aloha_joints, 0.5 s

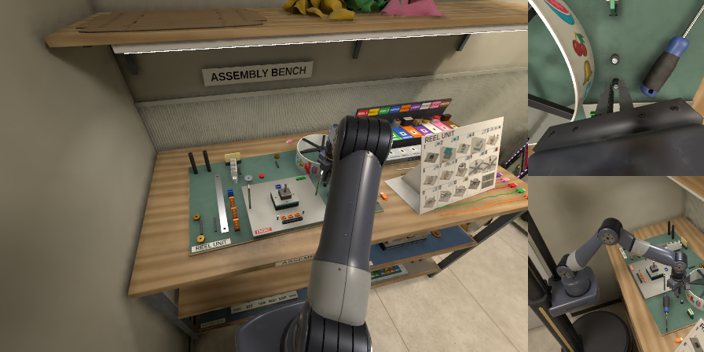R joints 29 57 58 0 65 46, 571 -278 48, 0 0 -100, -97 -26 0, 13. Torso joints 519. Base. Camera 21 132 688, 69 -18 -70, -25 -97 0
[0.499, 0.987, 1.017, 0.001, 1.134, 0.808, 0.11, 0.519, 0.000, 0.000, 0.000]

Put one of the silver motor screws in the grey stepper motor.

[0.499, 0.994, 1.019, 0.001, 1.126, 0.808, 0.11, 0.519, 0.000, 0.000, 0.000]
